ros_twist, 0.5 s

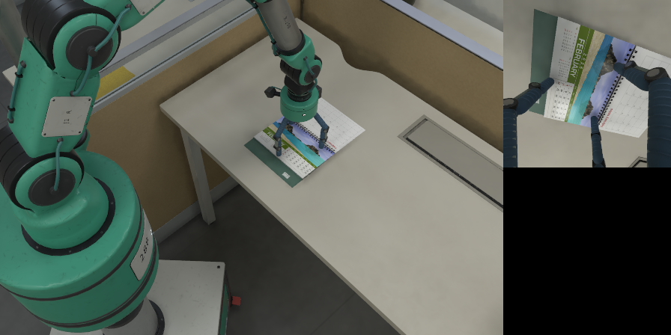R 506 420 13, -2 -2 -100, -26 97 -1, 128. Camera 505 -546 1234, -8 58 -81, 100 7 -5

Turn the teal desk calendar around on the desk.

twist: {linear: {x: -0.012, y: -0.027, z: -0.020}, angular: {x: 0.01, y: -0.01, z: -0.27}}
gripper: {position: 0.128}
